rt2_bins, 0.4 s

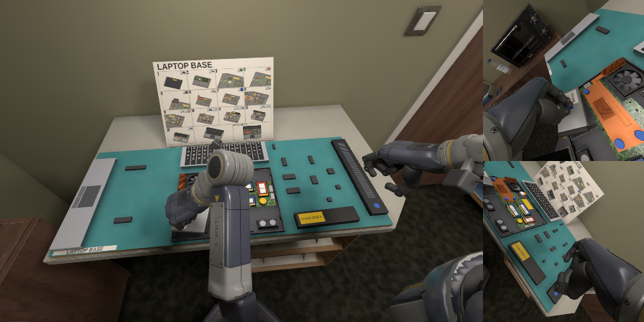R 350 -346 1040, 0 0 -100, 91 42 0, 13, tips 17 27 106, 17 66 108, 6 43 74, -10 40 66, -22 39 60. L 364 104 925, 0 0 -100, -1 -100 0, 0, tips 15 -40 124, 27 -49 125, 7 -53 126, -10 -43 56, -22 -42 51. Base. Camera 109 -10 1429, 65 -6 -76, -9 -100 0

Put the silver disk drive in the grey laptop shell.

0 128 128 128 128 128 128 221 128 128 128 128 128 128 128 128 128 128 128 128 128 128 128 128 127 127 128 128 128 255 128 128 128 128 128 128 128 128 127 128 128 128 128 128 128 128 128 128
